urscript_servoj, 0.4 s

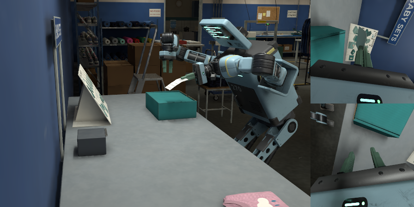R joints 139 51 -78 100 108 -100 -60, 510 -243 207, 8 19 -98, 91 39 15, 45. L joints 146 39 -104 129 27 -80 7, 586 118 218, 96 -9 -25, 25 -3 97, 0. Torso joints 306. Base. Camera 1395 1655 515, -38 -89 -24, -92 39 0
servoj([2.4313, 0.8907, -1.3548, 1.7511, 1.8875, -1.7504, -1.0410]) # right
rq_move(151) # right
servoj([2.5442, 0.6770, -1.8066, 2.2512, 0.4756, -1.3899, 0.1251]) # left
rq_move(254) # left
set_torso([0.306])
set_base([0.000, 0.000, 0.0000])

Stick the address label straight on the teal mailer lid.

servoj([2.4266, 0.7419, -1.3652, 1.6010, 1.8029, -1.7897, -1.3393]) # right
servoj([2.5312, 0.5447, -1.8026, 2.2211, 0.4768, -1.4574, 0.1831]) # left
